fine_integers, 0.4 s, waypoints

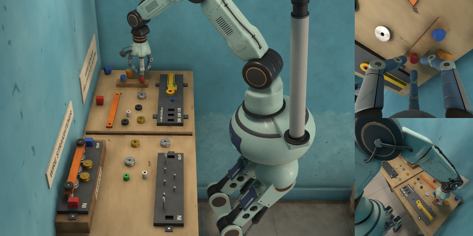R 384 -360 74, 1 0 -100, 0 -100 0, 33, tips 0 -26 146, 21 12 146, -20 12 146. Base. Camera 557 1421 1132, -15 -79 -59, -98 18 1
38414,-35969,7379,-31415,-77,-121,3320,0,-2614,14585,2077,1215,14581,-2048,1174,14570,0,0,0

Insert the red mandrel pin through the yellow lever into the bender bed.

38395,-36063,6305,-31433,-107,-154,3730,0,-2802,14618,2461,1424,14703,-2408,1340,14657,-3,2,0
